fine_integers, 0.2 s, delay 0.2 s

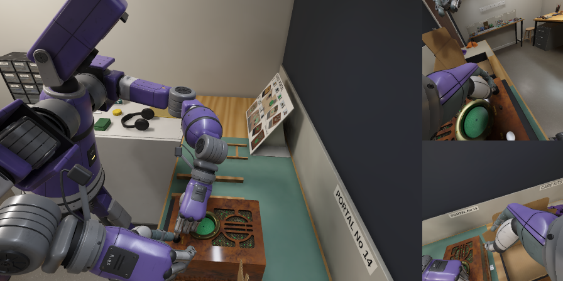R 419 -389 1254, 35 62 -71, 87 -50 0, 17, tips 15 24 125, 15 69 126, 6 44 74, -10 40 66. L 383 -223 1068, -31 -5 -95, -3 100 -5, 0, tips 24 -72 104, 22 -75 125, 6 -43 74, -10 -40 66. Base. Camera 483 -620 1641, -5 81 -58, 100 7 2
41860,-38878,125396,-22422,-12980,-9250,1737,1484,2380,12463,1546,6875,12571,630,4358,7418,-1000,4042,6580,38326,-22324,106800,312,-28229,739,0,2399,-7198,10397,2227,-7500,12511,613,-4348,7405,-978,-4004,6587,0,0,0

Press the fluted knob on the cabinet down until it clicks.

41987,-39012,125394,-22415,-12973,-9250,1747,1524,2378,12466,1533,6904,12573,626,4353,7422,-999,4042,6589,38256,-21907,104567,346,-28291,-2,0,2359,-7540,10049,2051,-6848,12542,616,-4339,7405,-977,-4012,6576,-2,10,-1
